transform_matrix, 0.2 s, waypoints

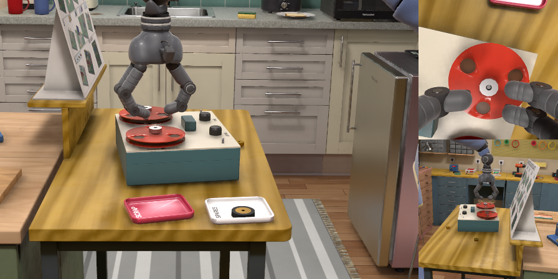R 724 79 137, 0 0 -100, 85 52 0, 35, tips 0 -30 159, 15 27 160, -15 28 160. Base. Camera 355 1443 512, 18 -94 -29, -98 -19 2
matrix: -0.524 0.852 0.003 0.724 0.852 0.524 -0.002 0.079 -0.004 0.002 -1.000 0.137; gripper: 0.035; thumb: 0.000 -0.030 0.159; index: 0.015 0.027 0.160; middle: -0.015 0.028 0.160
base: 0.000 0.000 0.000

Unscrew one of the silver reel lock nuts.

matrix: -0.525 0.851 0.002 0.723 0.851 0.525 -0.002 0.078 -0.003 0.001 -1.000 0.119; gripper: 0.033; thumb: 0.000 -0.029 0.159; middle: -0.015 0.026 0.160
